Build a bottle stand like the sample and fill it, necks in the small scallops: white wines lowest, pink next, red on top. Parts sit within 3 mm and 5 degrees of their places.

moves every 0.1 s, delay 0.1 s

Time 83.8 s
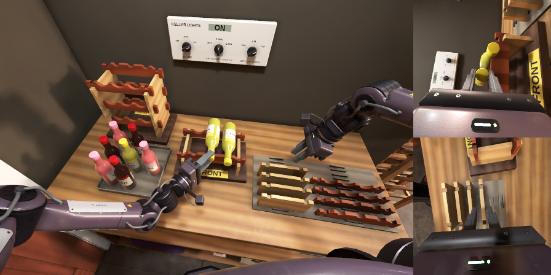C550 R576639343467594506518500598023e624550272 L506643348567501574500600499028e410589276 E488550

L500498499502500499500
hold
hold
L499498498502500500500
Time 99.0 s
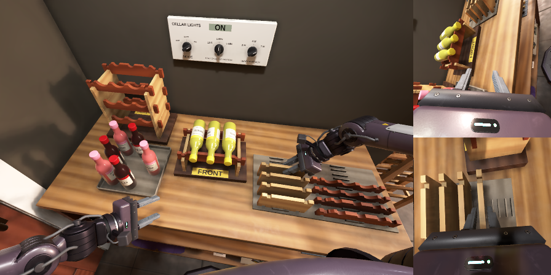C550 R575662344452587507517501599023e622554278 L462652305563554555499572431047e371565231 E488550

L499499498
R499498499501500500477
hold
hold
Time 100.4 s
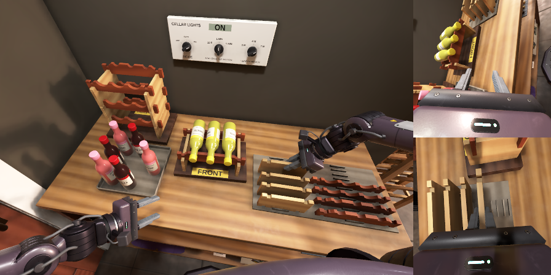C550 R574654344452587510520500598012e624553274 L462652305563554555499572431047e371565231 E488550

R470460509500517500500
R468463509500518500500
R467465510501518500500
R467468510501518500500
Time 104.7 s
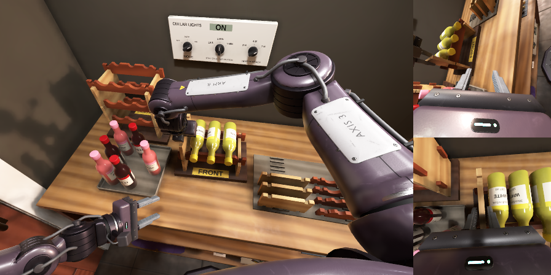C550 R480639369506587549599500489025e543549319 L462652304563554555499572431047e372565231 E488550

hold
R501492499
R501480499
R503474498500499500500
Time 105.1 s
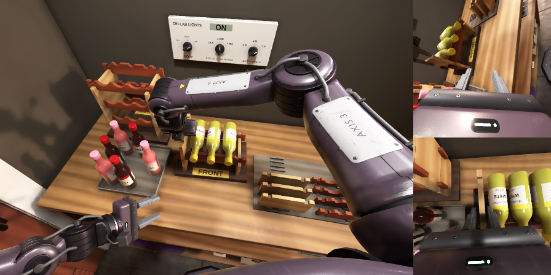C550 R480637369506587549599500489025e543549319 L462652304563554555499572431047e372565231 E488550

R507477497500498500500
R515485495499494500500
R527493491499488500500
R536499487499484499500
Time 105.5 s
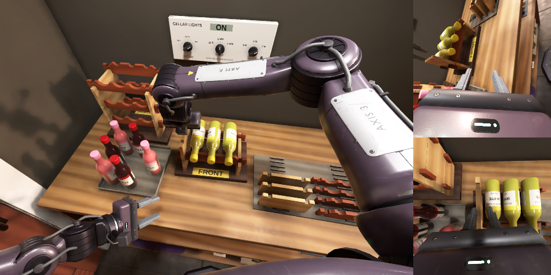C550 R484629368502587549600500496025e549544320 L463652304564554555499572431047e372565231 E488550

R541504485498483499500
R541507484498482499500
R541510484498481498500e552498487
R541510484498481498500
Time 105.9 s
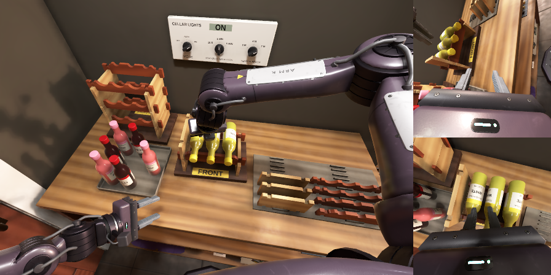C550 R501631361491589546597498523025e572542318 L462652304563554555499572431047e371565231 E488550

R541510484498481499500
R541511484498481499500
R542511484498481499500
R542511483498481499500
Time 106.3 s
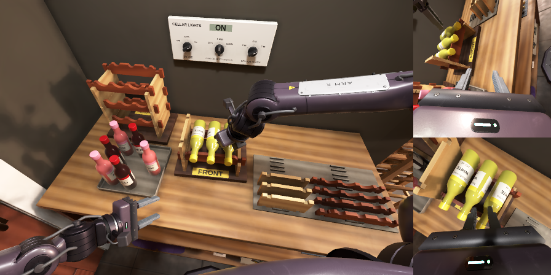C550 R519636355481590539587497549025e595543308 L462652304563554555499572431047e371565231 E488550

R541511483498481498500
R540511484498481498500
R540511484498481499500
R542511483499481499500
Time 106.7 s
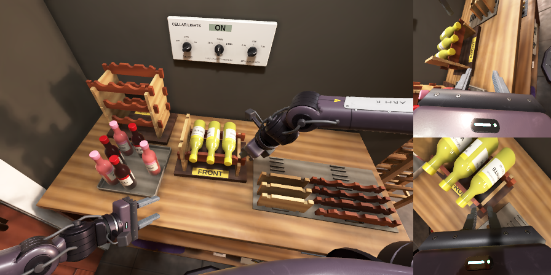C550 R535640349474591531572497570025e612546293 L462652304563554555499572431047e371565231 E488550

R542510483499481498500e522513468
R541510483498481498500e516512472
R542511483498481498500
R542511484498481498500
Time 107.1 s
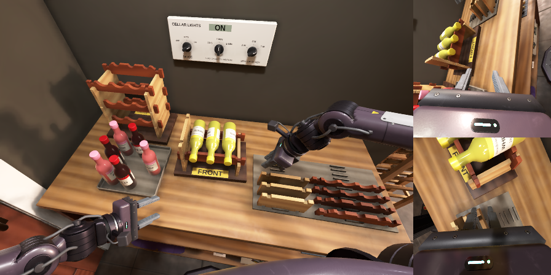C550 R555646341468593519546498589025e622551278 L462652305563554555499572431047e371565231 E488550

R541511483498482498500
R536509485499484499500
R527507488499487499500
R517504492499492499500
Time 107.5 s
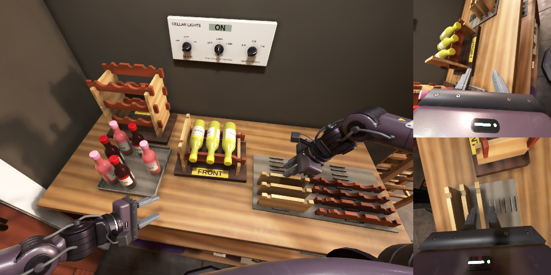C550 R572650335466594508522499598025e626553269 L462652305563554555499572431047e371565231 E488550

hold
hold
R499499499
hold
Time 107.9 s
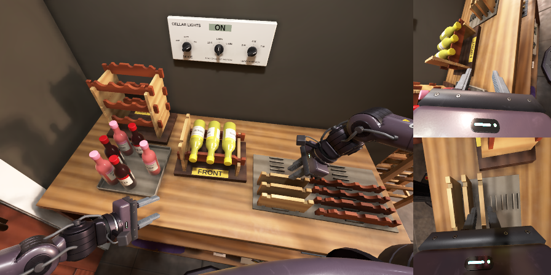C550 R575651333466594506517500599025e626553268 L462652305563554555499572431047e371565231 E488550

hold
R500512499
R500524500500499499500
R499527499
R499523499
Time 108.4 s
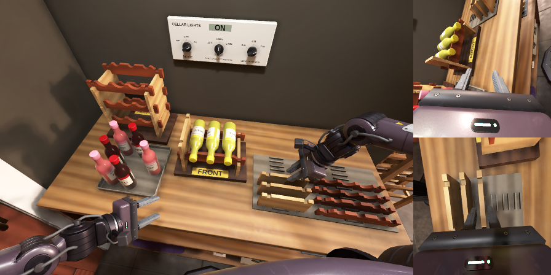C550 R575655333466594506517500599025e625553271 L462652305563554555499572431047e371565232 E488550

R500513499
hold
hold
R499499498500500500476
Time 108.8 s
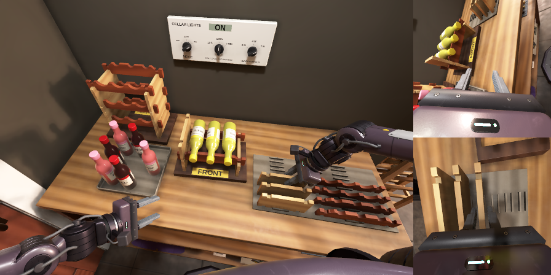C550 R575663333467594505516500599025e624554274 L462652305563554555499572431047e371565231 E488550

hold
hold
R500499500
hold
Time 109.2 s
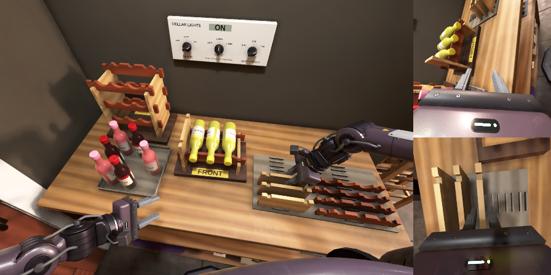C550 R575663333467594505516500599019e624554274 L462652305563554555499572431047e371565231 E488550

hold
hold
hold
R499489499
R499480499501501500500
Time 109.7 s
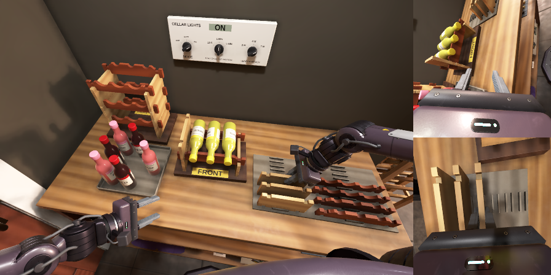C550 R575663333467594505516501599012e624554274 L462652305563554555499572431047e371565231 E488550

R497478500500504500500
R493480503500507500500
R487481506500512500500
R483482509500516500500
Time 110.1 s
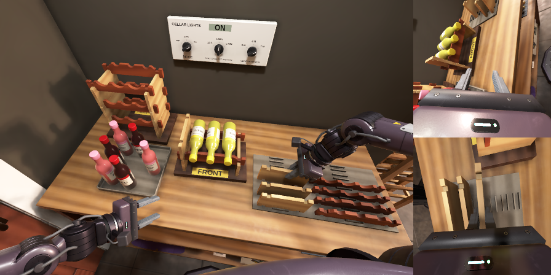C550 R573655334467594507522500598012e625553270 L462652305563554555499572431047e371565231 E488550

R482483510500518500500
R482484510500518501500
R482485509500518501500
R482485510501518500500
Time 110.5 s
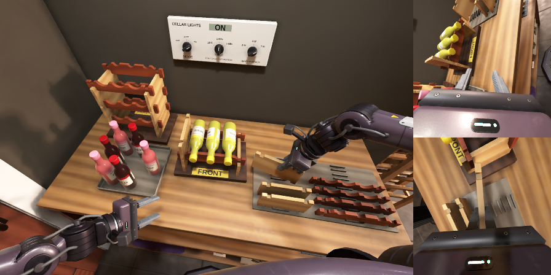C550 R565647339470594516550501587012e625553271 L462652305563554555499572431047e371565231 E488550

R482485510501518500500
R482485510500518500500
R482486509500518500500
R482487510500518500500
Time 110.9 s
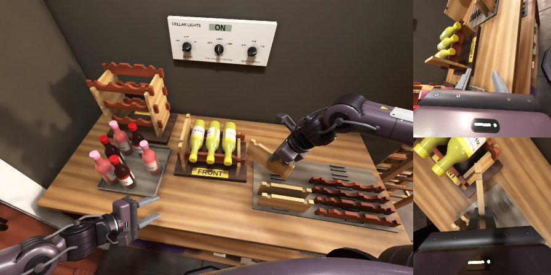C550 R557641344476594524571500570012e623552276 L462652305563554555499572431047e371565231 E488550

R483487510500518500500
R483487510500518500500
R482488509500518500500
R482489510500518500500e482492526
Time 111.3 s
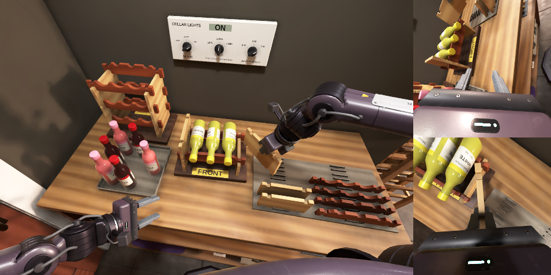C550 R551636348483594529586500551012e619550284 L462652305563554555499572431047e371565231 E488550

R482490510500518500500e479492528
R483491511500518500500e477494528
R483493512500518500500e475494527
R483496513500518500500
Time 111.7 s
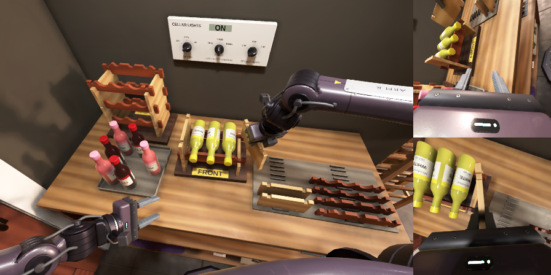C550 R542632354492594533598500522012e611547295 L462652305563554555499572431047e371565231 E488550

R484498513501518500500
R484500513501518500500
R487502510500514500500
R491502507500510500500
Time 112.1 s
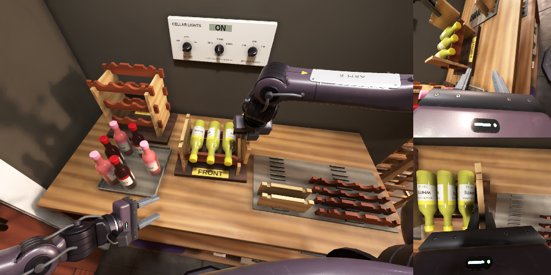C550 R535632360502594534600500495012e599546306 L462652304563554555499572431047e371565231 E488550

hold
R500499500
hold
hold
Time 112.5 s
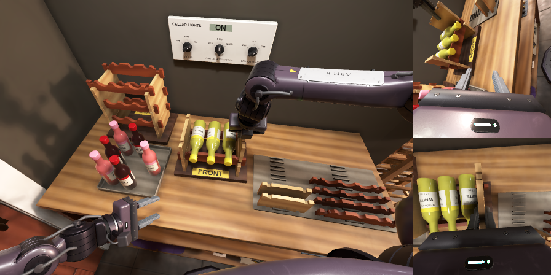C550 R533633362504594534599500489012e595546309 L462652304563554555499572431047e371565231 E488550

hold
hold
hold
R501503499500501500500
R501508499
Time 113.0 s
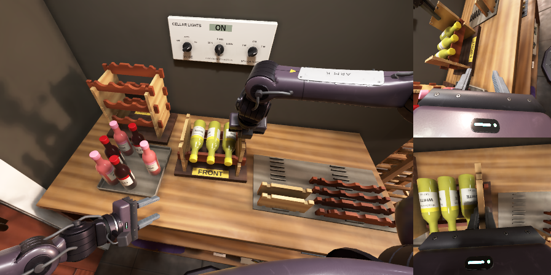C550 R533633362504594534599500489012e595546309 L462652304563554555499572431047e371565231 E488550

R501509499500500500500
R500508499
R500507499
R500507499
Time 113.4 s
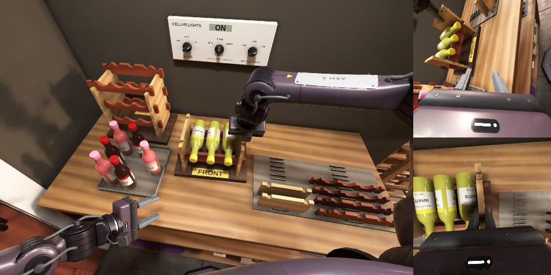C550 R533637362504594533599500489012e594548309 L462652304563554555499572431047e371565231 E488550

R500507499
R500507499
hold
R501501499
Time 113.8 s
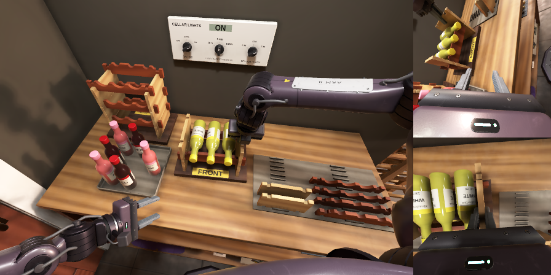C550 R533640362504594533599500489012e594549310 L462652304563554555499572431047e371565231 E488550

hold
hold
R500501499500500500513
hold
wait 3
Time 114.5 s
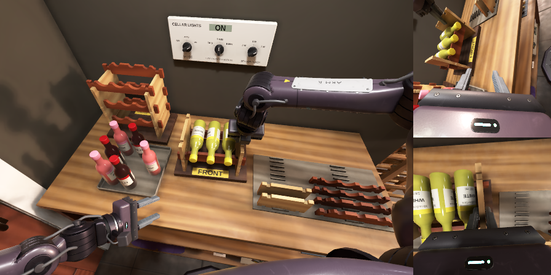C550 R533640362504594533599500489023e594549310 L462652305563554555499572431047e371565231 E488550

hold
R501492498
R501480498
R502475499500501500500
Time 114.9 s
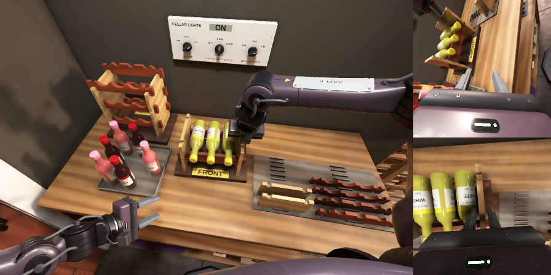C550 R533638362504594533599500489025e594549309 L462652304563554555499572431047e371565231 E488550

R505476498499502501500e503487497
R513483495498505502500e508491494
R524491493497509504500
R534500490496512505503
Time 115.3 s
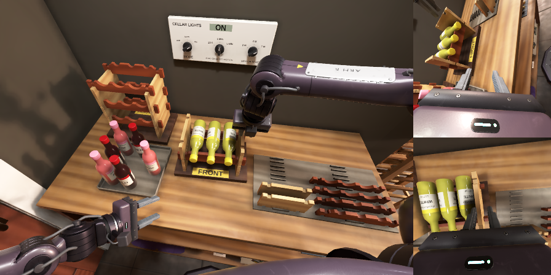C550 R537629361504595531599502483025e597544307 L462652304563554555499572431047e372565231 E488550

R540506488496515506500
R542510487495516506500
R542511487495516506500
R541512488495516506500
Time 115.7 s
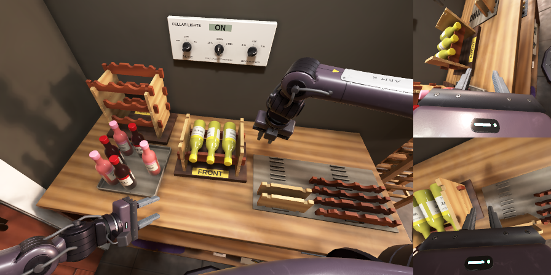C550 R554632356501597524592509461028e609547297 L462652304563554555499572431047e371565231 E488550

R540513488495517507500
R540513488496517507500
R540513488496516506500
R540513488495516506500
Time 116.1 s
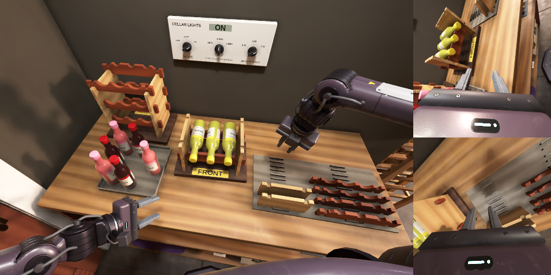C550 R572638351496598518577514438028e619551285 L462652305563554555499572431047e371565231 E488550

R540513488495516506500
R540513488495516506500
R540513488495516506500
R539512489496516506500
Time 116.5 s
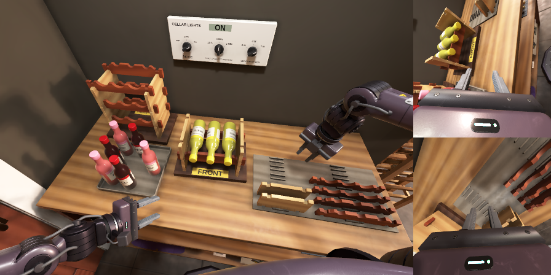C550 R590645346490599511558515420028e624552275 L462652305563554555499572431047e371565231 E488550

R540513488495516506500
R539513488495516506500
R539513488495516506500
R539513488496516506500
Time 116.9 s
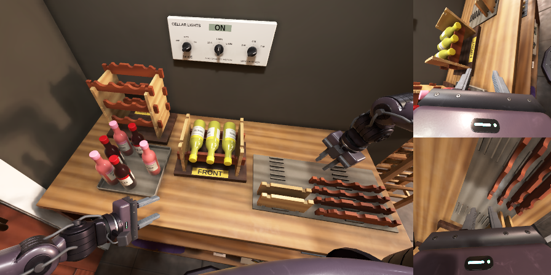C550 R607651342483598507536513407028e626553269 L462652305563554555499572431047e371565231 E488550

R539513489496516506500
R539512489495516506500
R539512489495517507500
R538512489495517506500
